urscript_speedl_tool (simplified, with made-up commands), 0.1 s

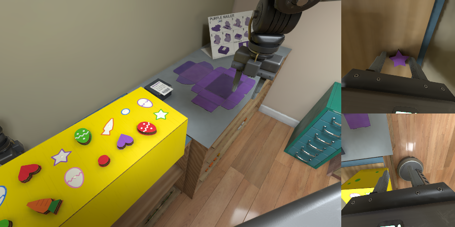R 226 325 400, 0 100 0, 81 0 -59, 50. L -611 648 324, 0 100 0, -66 0 75, 63. Base. Head -18 47. Camera 674, 0 73 68, 100 0 0

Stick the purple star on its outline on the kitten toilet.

right: speedl(in_tool([0.000, 0.000, 0.000, 0.00, 0.00, 0.00]), a=5)
right: rq_move(139)
left: speedl(in_tool([0.000, 0.000, 0.000, 0.00, 0.00, 0.00]), a=5)
left: rq_move(158)
set_base([0.000, 0.000, 0.00])
set_head([0.00, 0.00])
